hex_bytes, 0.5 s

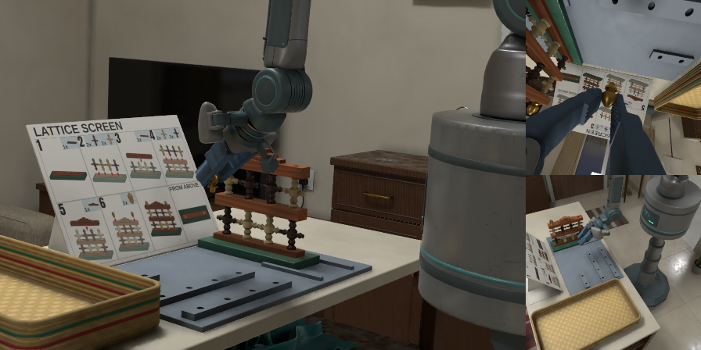R -90 268 1559, -51 68 52, -72 0 -70, 19. Base. Camera 1329, 1 17 99, 100 -5 0

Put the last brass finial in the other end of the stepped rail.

68C2A85EAB317FAAF9FF4800800800
